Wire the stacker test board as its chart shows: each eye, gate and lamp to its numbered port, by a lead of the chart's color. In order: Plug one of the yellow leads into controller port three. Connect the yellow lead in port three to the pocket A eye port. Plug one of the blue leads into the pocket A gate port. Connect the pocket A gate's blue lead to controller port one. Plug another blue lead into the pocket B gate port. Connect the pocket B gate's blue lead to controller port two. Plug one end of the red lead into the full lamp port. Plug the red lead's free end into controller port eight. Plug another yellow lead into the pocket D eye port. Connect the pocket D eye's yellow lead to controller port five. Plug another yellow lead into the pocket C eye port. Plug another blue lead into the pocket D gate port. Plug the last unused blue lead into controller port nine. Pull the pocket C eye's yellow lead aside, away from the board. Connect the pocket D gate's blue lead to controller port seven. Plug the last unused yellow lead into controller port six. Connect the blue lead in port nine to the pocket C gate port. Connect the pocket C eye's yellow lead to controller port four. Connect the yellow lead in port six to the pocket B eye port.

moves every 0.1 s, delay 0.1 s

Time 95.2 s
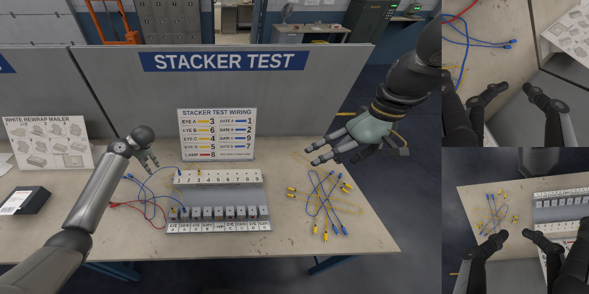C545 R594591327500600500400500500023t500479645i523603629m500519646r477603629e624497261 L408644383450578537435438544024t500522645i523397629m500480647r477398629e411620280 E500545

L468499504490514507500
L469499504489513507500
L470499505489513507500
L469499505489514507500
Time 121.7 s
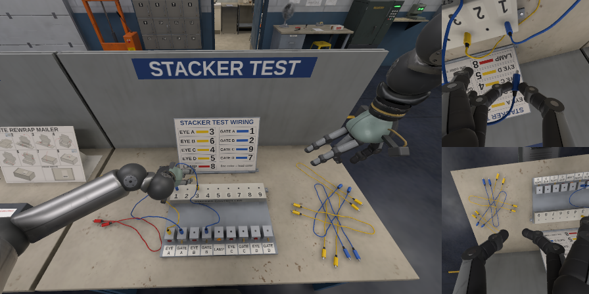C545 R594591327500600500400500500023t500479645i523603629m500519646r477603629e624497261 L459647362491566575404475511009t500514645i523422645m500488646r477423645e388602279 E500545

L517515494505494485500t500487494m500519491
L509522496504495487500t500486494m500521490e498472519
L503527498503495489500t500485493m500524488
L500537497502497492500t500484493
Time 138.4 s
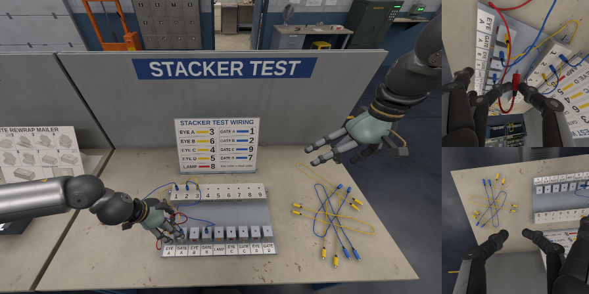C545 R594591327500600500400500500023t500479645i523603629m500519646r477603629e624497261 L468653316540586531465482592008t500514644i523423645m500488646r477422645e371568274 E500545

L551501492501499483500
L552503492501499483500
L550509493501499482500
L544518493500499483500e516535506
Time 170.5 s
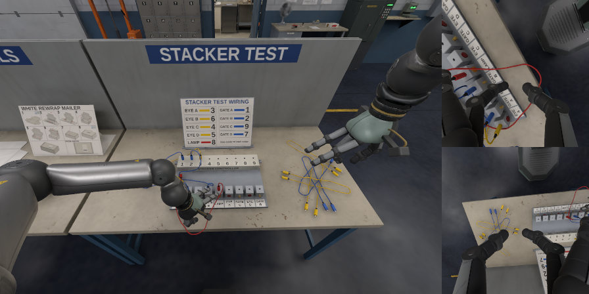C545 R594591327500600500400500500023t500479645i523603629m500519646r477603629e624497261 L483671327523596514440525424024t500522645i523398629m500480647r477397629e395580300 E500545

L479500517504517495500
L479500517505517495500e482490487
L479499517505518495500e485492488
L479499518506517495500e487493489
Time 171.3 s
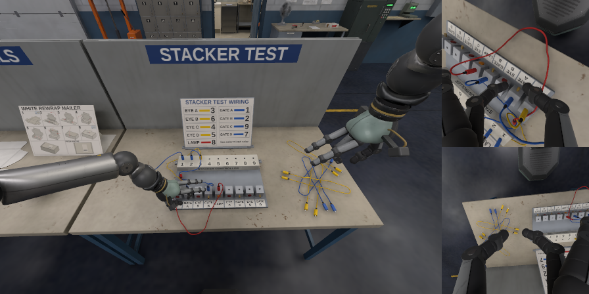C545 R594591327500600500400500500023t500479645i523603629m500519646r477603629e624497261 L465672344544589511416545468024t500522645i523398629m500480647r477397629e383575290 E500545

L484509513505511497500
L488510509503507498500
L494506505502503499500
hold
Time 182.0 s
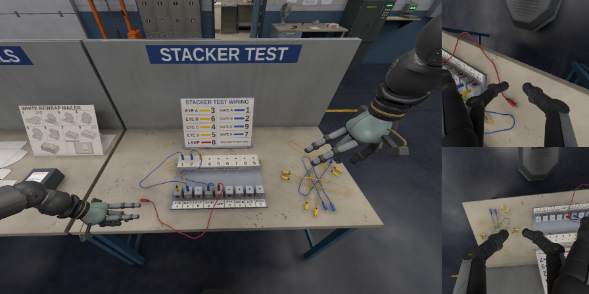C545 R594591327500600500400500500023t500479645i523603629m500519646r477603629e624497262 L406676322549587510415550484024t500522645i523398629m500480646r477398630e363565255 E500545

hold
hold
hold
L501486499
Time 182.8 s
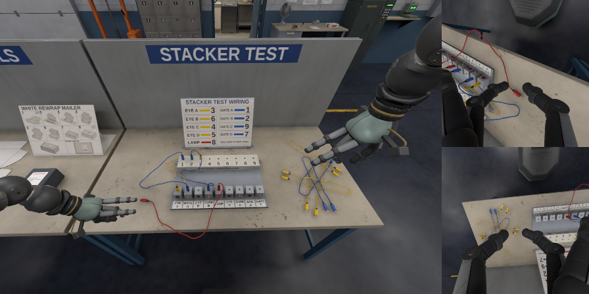C545 R594591327500600500400500500023t500479645i523603629m500519646r477603629e625497261 L407663322547587517414549483024t500522645i523398629m500480646r477398629e362561247 E500545

L504446499512493504500e498486459
L504448501511494504500e500491462
L504452501510494503500e503494468
L504463501508495502500e503496476
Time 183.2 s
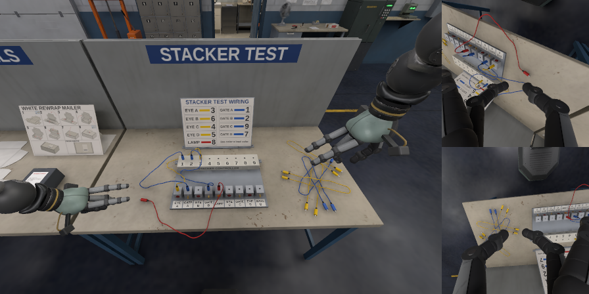C545 R594590327500600500400500500023t500479645i523603629m500519646r477603629e624496262 L407640323538585535413546483024t500522645i523398629m500480646r477398629e361554230 E500545

L504474502505497501500
L503487501502499501500
L501495500
hold
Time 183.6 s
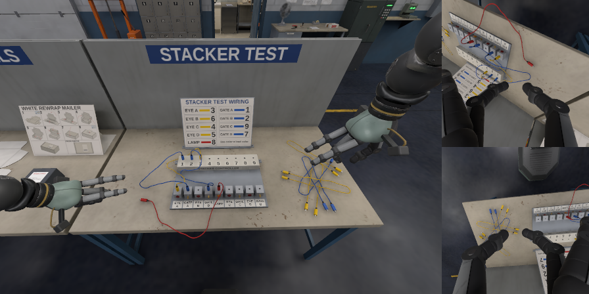C545 R594591327500600500400500500023t500479645i523603629m500519646r477603629e624497262 L408631323535584542413546482024t500522645i523398629m500480646r477397629e361553223 E500545

hold
hold
hold
B501497500
B507489500
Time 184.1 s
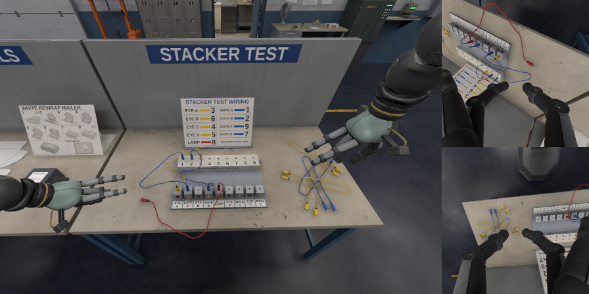C545 R594590327500600500400500500023t500479645i523603629m500519646r477603629e624497262 L408631323535584542413546482024t500522645i523398629m500480646r477397629e361553222 E500545

B514477501
B521465501
B526456501
B530451501
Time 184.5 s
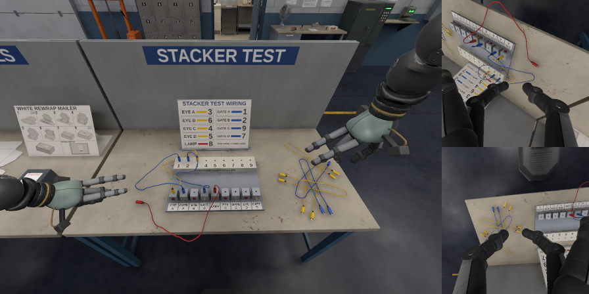C545 R595590328501600500400501500023t500479645i523603629m500519646r477603629e630497265 L410631324536583542413546483024t500522645i523398629m500480646r477397629e367553226 E500545

B531448501
B530449501
B527455501
B523462501
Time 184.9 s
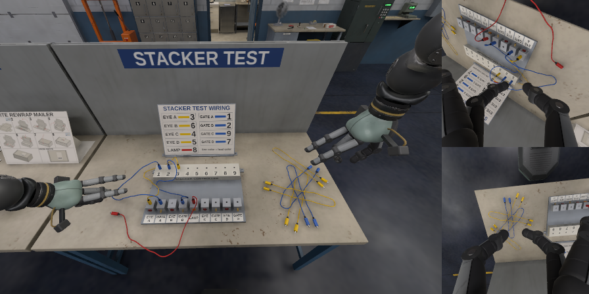C545 R593591327500600500400500500023t500479645i523603629m500519646r477603629e625497262 L408631323535584542413545482024t500522645i523398629m500480646r477397629e362553223 E500545

B517472501
B510483500
hold
hold
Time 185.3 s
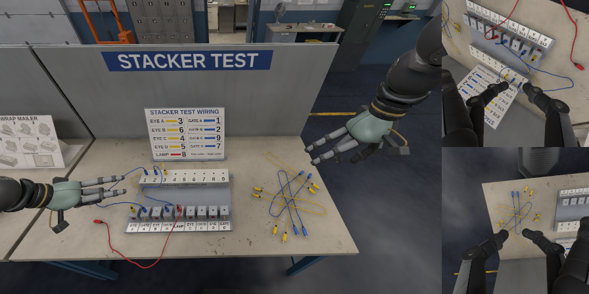C545 R593591327500600500400500500023t500479645i523603629m500519646r477603629e623497260 L407631322535584542413545482024t500522645i523398629m500480646r477397629e360553221 E500545

L492504498501503503500 B500500500
L489508500501506507500
L491510503502508511500
L492510503502510513500
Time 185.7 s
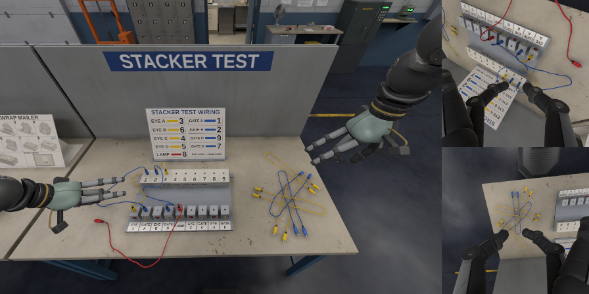C545 R594590327501600500400501500023t500479645i523603629m500519646r477603629e626497263 L406633324533585542410542487024t500522645i523398629m500480646r477397629e363553225 E500545

L490510501501512514500
L487510499501512515500
L487510499501512514500
L488510499501512514500
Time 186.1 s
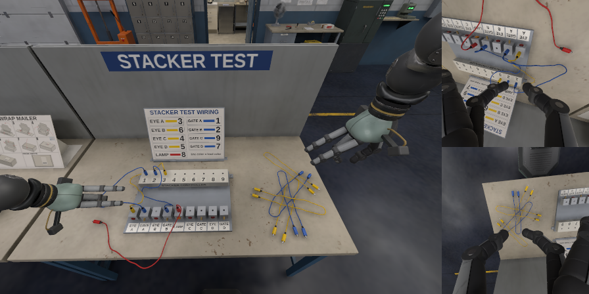C545 R594591327500600500400500500023t500479645i523603629m500519646r477603629e624497261 L399638324520590538402520505024t500522645i523398629m500480646r477397629e360553228 E500545

L488511500500512514500
L489511501499512514500
L489511501499512513500
L489511501498513513500
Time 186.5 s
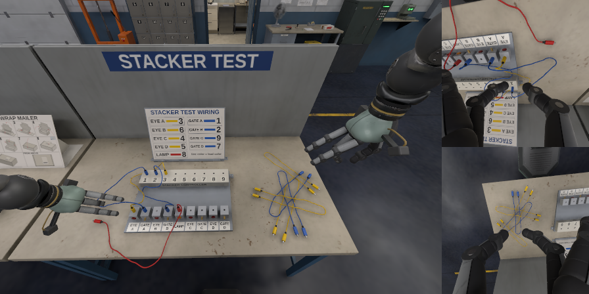C545 R594590327500600500400500500023t500479645i523603629m500519646r477603629e625497262 L395643325510593536402502521024t500522645i523398629m500480646r477397629e361554233 E500545

L488511500498513513500
L488511500497513514500
L488511499497512513500
L489511501496513513500
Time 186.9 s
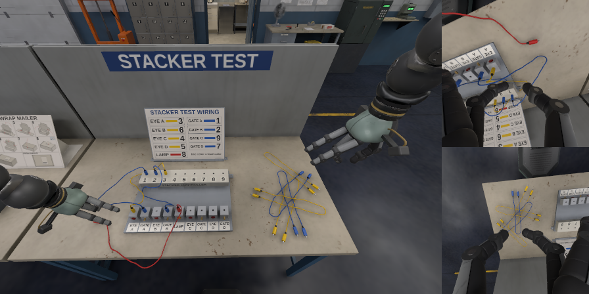C545 R594590327500600500400500500023t500479645i523603629m500519646r477603629e624497261 L389648325498595532410484540024t500522645i523398629m500480646r477397629e361556238 E500545

L488511501496513513500
L489510500496512512500
L488511500495512512500
L488511500494513512500
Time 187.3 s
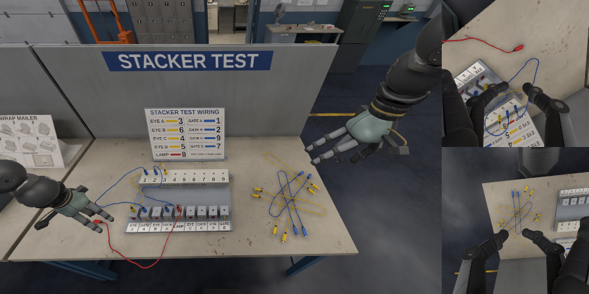C545 R594591327500600500400500500023t500479645i523603629m500519646r477603629e624497261 L383654326484595528425470559024t500522645i523398629m500480646r477397629e361559246 E500545

L489511500494513512500
L489511501494513512500
L489512501493512512500
L490512500492512511500
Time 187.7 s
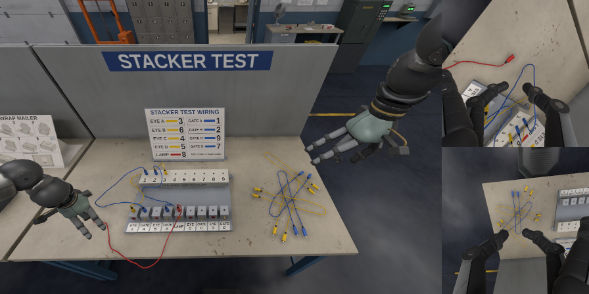C545 R594590327500600500400500500023t500479645i523603629m500519646r477603629e624497261 L378659326474594523442465574024t500522645i523398629m500480646r477397629e362561251 E500545

L491514500492512511500
L492514500492512511500e507506523
L494515500491512511500e508509524
L495515501491512511500e509511524
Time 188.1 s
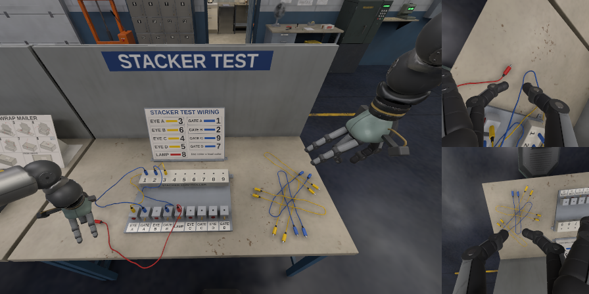C545 R594590327500600500400500500023t500479645i523603629m500519646r477603629e625497261 L373666327461590517466468588024t500522645i523398629m500480646r477397629e365565262 E500545

L497516499490512510500
L499515500490511510500
L500517499490511510500
L500517499489511510500
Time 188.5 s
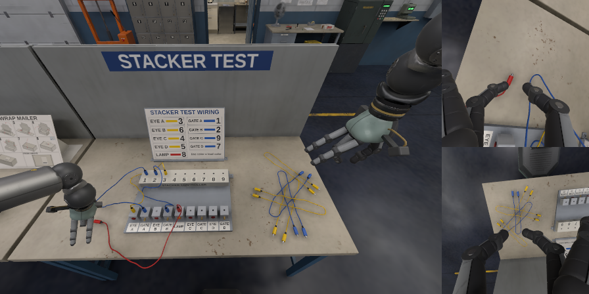C545 R594591327500600500400500500023t500479645i523603629m500519646r477603629e625497261 L372673327450586512486478597024t500522645i523398629m500480646r477397629e370571272 E500545

L500518499489511509500
L501518500490510508500
L501517499492507506500
L501516499494504504500
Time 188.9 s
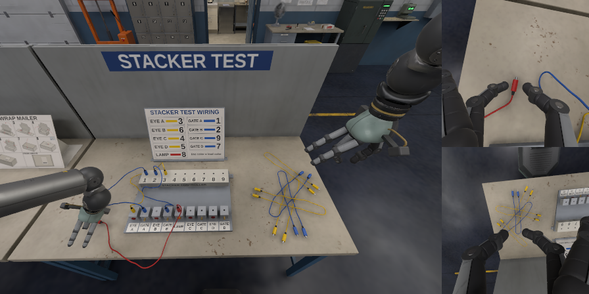C545 R594591327500600500400500500023t500479645i523603629m500519646r477603629e624497261 L372682327441580507503494600024t500522645i523398629m500480646r477397629e376577280 E500545

L500509499498502502500
L500502499500501501500
L500499498
hold
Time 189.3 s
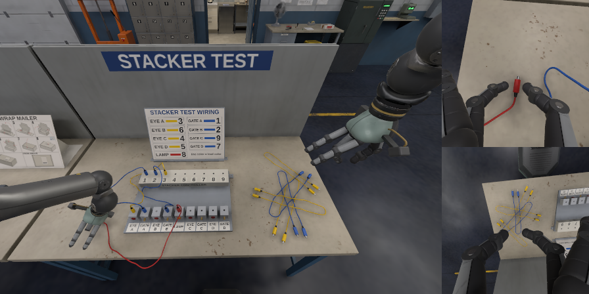C545 R594591327500600500400500500023t500479645i523603629m500519646r477603629e624497261 L371685327439579506506497600024t500522645i523398629m500480646r477397629e378579282 E500545

hold
hold
L502507501500503500500
L503515502500507500500
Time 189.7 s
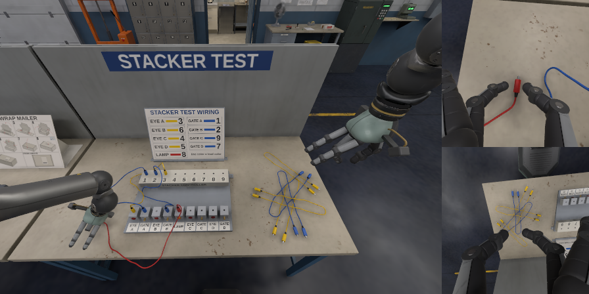C545 R594591327500600500400500500023t500479645i523603629m500519646r477603629e624497261 L372686327439579506507497600024t500522645i523398629m500480646r477397629e378579282 E500545

L502518501500506500500
L501516500500504500500
L501514499
L501512499
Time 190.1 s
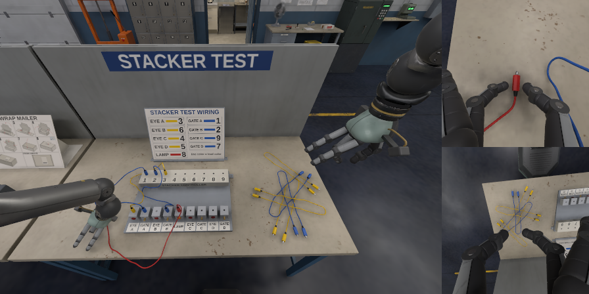C545 R594591327500600500400500500023t500479645i523603629m500519646r477603629e624497261 L372693328439579511514498599024t500522645i523398629m500480646r477397629e379582282 E500545

L501506499
L501504499r500501501
Lt500498499m500503499
Lt500495499i500502502m500508498r500504503
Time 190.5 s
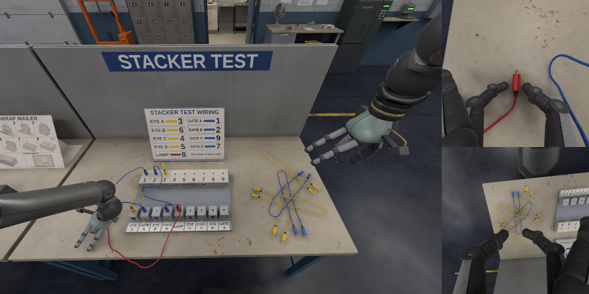C545 R594591327500600500400500500023t500479645i523603629m500519646r477603629e624497262 L372695329439578511515498599023t500521645i523398629m500480646r477397629e380583283 E500545

Lt500491498i500506505m500514496r500506505
Lt500490497i500508506m500514495
Lt500502501i500498498m500494502r500499500
Lt500504502m500489504r500501501
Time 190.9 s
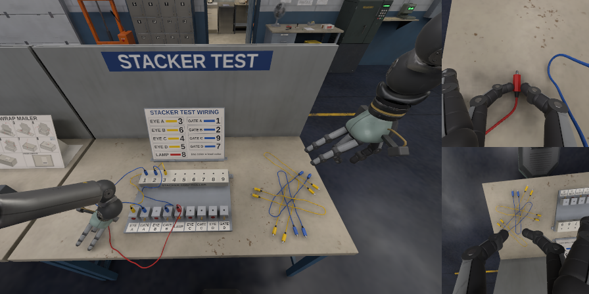C545 R594591327500600500400500500023t500479645i523603629m500519646r477603629e624497261 L372695329439578511515497599011t500518644i523404634m500489644r477398629e380583283 E500545

Lt500501501m500497502r500500501
Lt500494498i500501501m500512496r500504504
Lt500488495i500506505m500521491r500506505
Lt500485494m500523489r500508507
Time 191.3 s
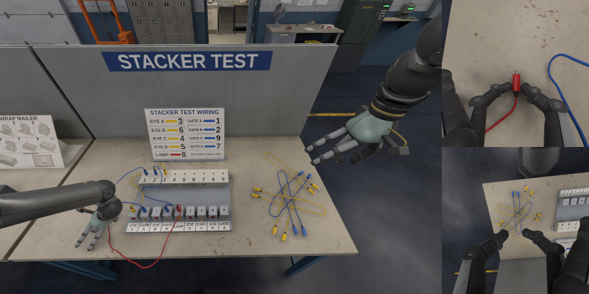C545 R594591327500600500400500500023t500479645i523603629m500519646r477603629e624497262 L372695329439578511515497599011t500518644i523399631m500489644r477397629e380583283 E500545

Li500506505m500518492r500509507
Lt500485495i500506505r500510508
Lt500486495i500507505r500508507
Lt500486495i500507505r500506505
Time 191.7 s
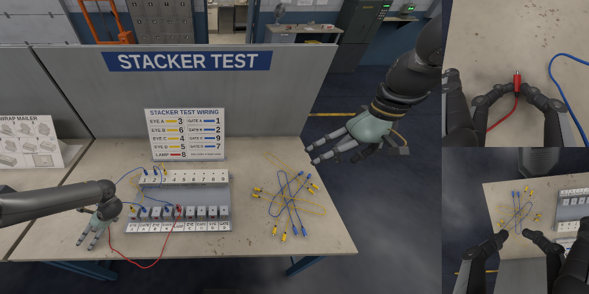C545 R594591327500600500400500500023t500479645i523603629m500519646r477603629e624497262 L372695329439579510515498599008t500516643i523407637m500491644r477400631e380583283 E500545

Lt500485494i500504503m500518491r500507506
Li500504502r500509507
L499503498i500502501
hold
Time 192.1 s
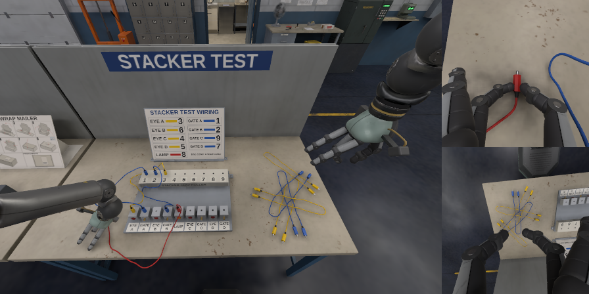C545 R594591327500600500400500500023t500479645i523603629m500519646r477603629e624497261 L372695329439579510515499599008t500516643i523413641m500491644r477400632e380583283 E500545

Li500503502r500508506
hold
hold
L501490499502500499500i500501500r500506505
L503477500504500497500
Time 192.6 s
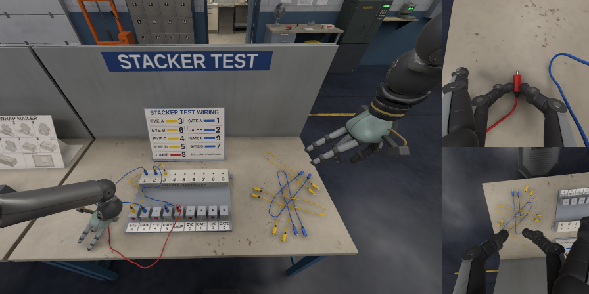C545 R594591327500600500400500500023t500479645i523603629m500519646r477603629e624497261 L372695328439579510515499599008t500516643i523416643m500491644r477401633e379582282 E500545

L508462504506498494500m500519491r500507505e484476488
L515453505507497491500t500491497i500503501m500512495r500506504e482472485
L521451507508497489500t500492498i500504502m500510496e484475483
L524452509508497488500t500491497i500504502m500513494r500505503e487478484
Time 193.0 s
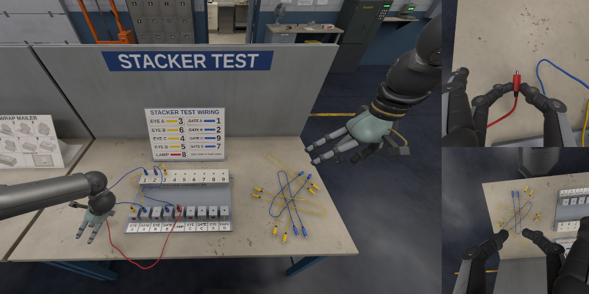C545 R594590327500600500400500500023t500479645i523603629m500519646r477603629e625497261 L378678330448584516511489599008t500516644i523417643m500490645r477410639e372572275 E500545

L526454510508497488500t500489496i500504502m500515493r500505503
L528457509507496488500t500487494m500518491
L535463505507496487500t500486494m500520490r500503502
L542473499507496487500r500502501
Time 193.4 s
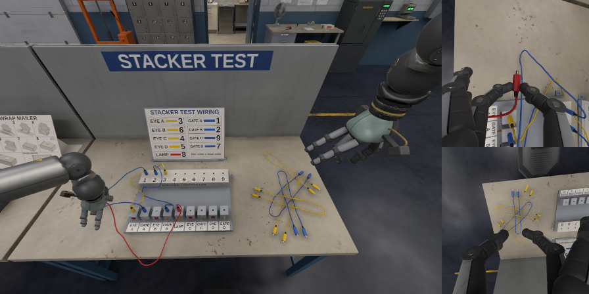C545 R594590327500600500400500500023t500479645i523603629m500519646r477603629e624497261 L388661334461589523504477597008t500516644i523421645m500490645r477415642e369565271 E500545

L547486493506496487500t500485494m500521490
L551494490506496487500t500488495i500501500m500518492
L552498488505496487500t500486494m500520490r500501500
L553499488505496486500t500491497m500513494r500502501e503503507
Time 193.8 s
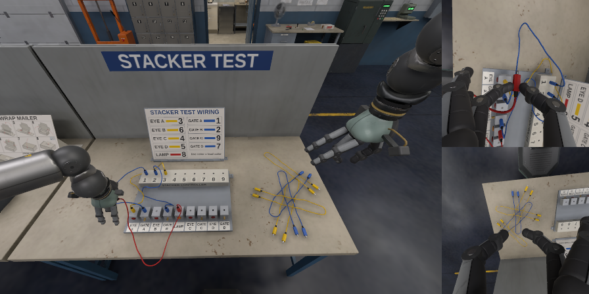C545 R594590327500600500400500500023t500479645i523603629m500519646r477603629e624497261 L408653333477593530493468594008t500515644i523422645m500490645r477417643e368564270 E500545

L552500487505496486500t500493498m500511496r500502501e504503508
L551499487505497486500t500494498m500510496r500503501e506505508
L551499488504497486500t500494498m500508497
L551499490503496486500m500509496
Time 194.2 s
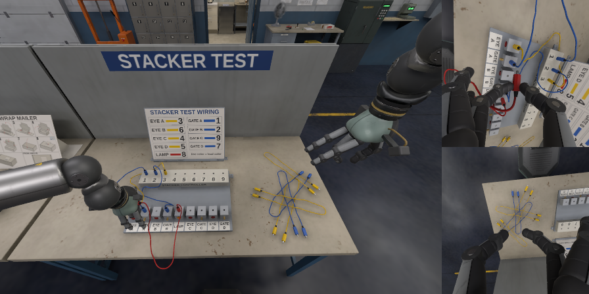C545 R594590327500600500400500500023t500479645i523603629m500519646r477603629e624497261 L431653327494593536481463591009t500516644i523423645m500490646r477419644e370566273 E500545

L552500497503496486500r500502501
L549500507503496486500
L542500521503497486500
L536500534503497485500t500492497m500512495
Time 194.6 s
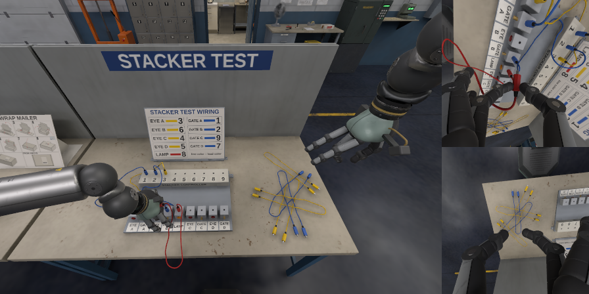C545 R594590327500600500400500500023t500479645i523603629m500519646r477603629e624496261 L453653327511591541468464588009t500516644i523423645m500489646r477422645e374571280 E500545

L531500541502497485500t500491496m500514493e507507509
L529500544502497485500t500489496m500516492e511506512
L528499544502497485500t500487495m500519491
L528500544501497485500t500486494m500521489
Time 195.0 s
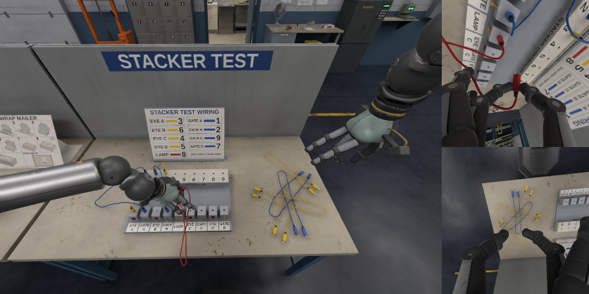C545 R594590327500600500400500500023t500479645i523603629m500519646r477603629e624497261 L470654346530584544455472585008t500515644i523423645m500490645r477422645e380576286 E500545

L528500544501497485500t500485494m500522489
L529500544501498485500
L529500544501498485500
L528501543501498486500
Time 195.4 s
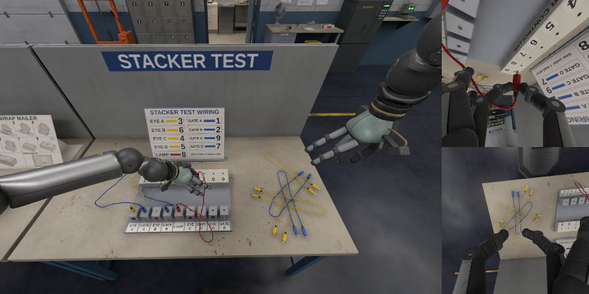C545 R594591327500600500400500500023t500479645i523603629m500519646r477603629e624497261 L484654365546576546446483583007t500515644i523423645m500490645r477422645e388582293 E500545

L527508542500498485500
L523516536499498486500
L515530525499499488500e525523508
L507539512500499490500e520524502
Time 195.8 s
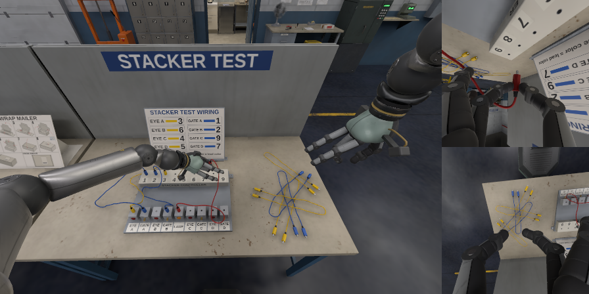C545 R594591327500600500400500500023t500479645i523603629m500519646r477603629e624497261 L494657381559566546442495581007t500515644i523423645m500490645r477422645e397589298 E500545

L501536503
L498526499
L498513498t500487495m500519491
Lt500492497m500512495r500501500
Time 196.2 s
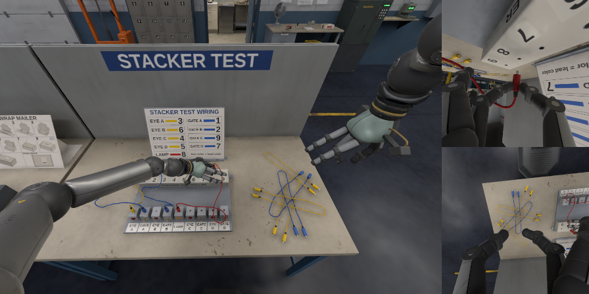C545 R594590327500600500400500500023t500479645i523603629m500519646r477603629e624497260 L497672384564561547441500581007t500515644i523423645m500490645r477422645e404597298 E500545

Lt500494498m500510496
L499499499500500499500
Lr500499500
L499499499
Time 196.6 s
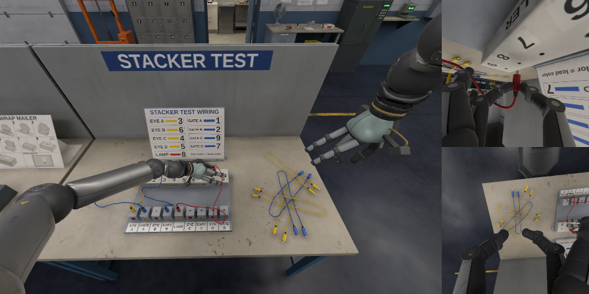C545 R594590327500600500400500500023t500479645i523603629m500519646r477603629e624497261 L496673384564560547441501581008t500515645i523423645m500489646r477423645e403597297 E500545

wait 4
L499499499
hold
hold
L498504500499500501500
L497509500498500501500
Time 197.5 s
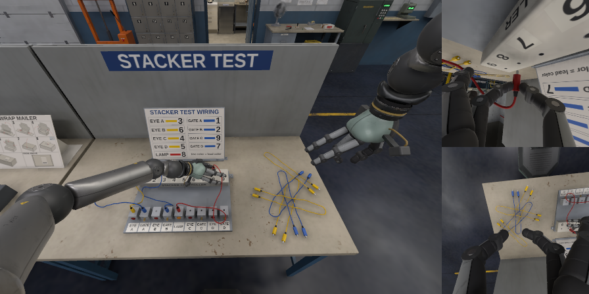C545 R594590327500600500400500500023t500479645i523603629m500519646r477603629e624497261 L496673384565560547441501581008t500515645i523423645m500489646r477422645e404597297 E500545

L498509500498500501500
L499507499
hold
hold
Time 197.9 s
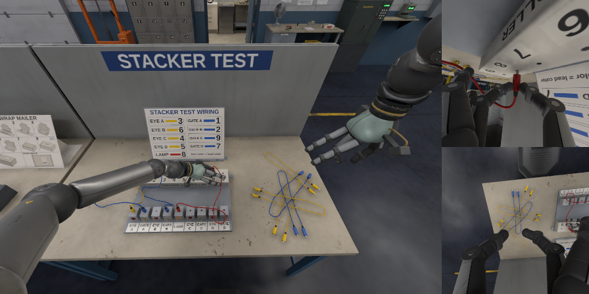C545 R594590327500600500400500500023t500479645i523603629m500519646r477603629e624497261 L496677384564562545441502581008t500515645i523423645m500489646r477422645e405598298 E500545

Lt500492497m500512495
Lt500494497m500510496
hold
L500500499t500494498
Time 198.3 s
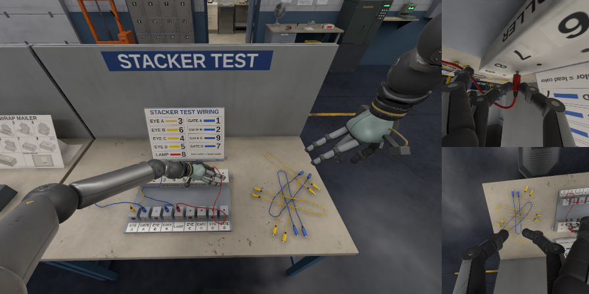C545 R594590327500600500400500500023t500479645i523603629m500519646r477603629e624497261 L496677384564562545441502581008t500515644i523423645m500489646r477422645e405598298 E500545

hold
Lt500493498m500511496
Lt500489496i500499499m500515493r500499499
L500501499t500484493i500498499m500524488r500498499
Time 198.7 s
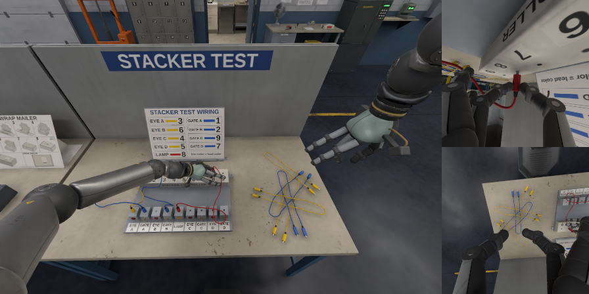C545 R594590327500600500400500500023t500479645i523603629m500519646r477603629e624497261 L496677384564562545441502581008t500515644i523423645m500490646r477422645e405598298 E500545

L500503499t500480490m500529483r500499499
L500504499500500499500t500478489i500499500m500532480
L500505499t500477488i500501500m500533479r500501500
L500507499i500501501
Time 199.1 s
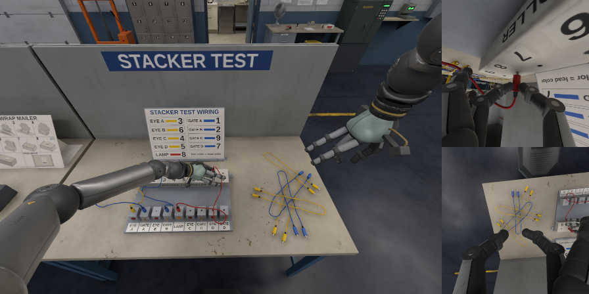C545 R594590327500600500400500500023t500479645i523603629m500519646r477603629e624497261 L496677385564562545441502581006t500514644i523421644m500490645r477421645e406599298 E500545

L500509499
L499511499
L501507501t500485493m500522487
Lt500486494i500499499m500520489r500498500
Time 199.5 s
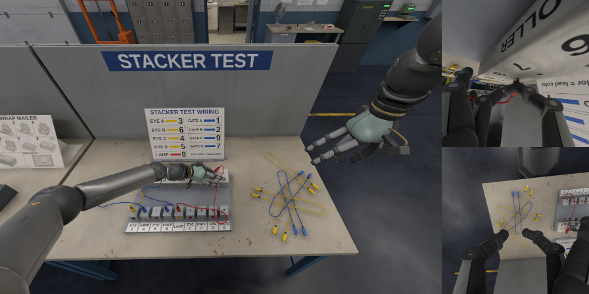C545 R594590327500600500400500500023t500479645i523603629m500519646r477603629e624497261 L496681385564562545441502581000t500509642i523422645m500497642r477422645e408600298 E500545

Lt500504503i500476484m500495504r500475484
Lt500502503m500498504
Lt500500502m500499503
Lt500497501m500502501
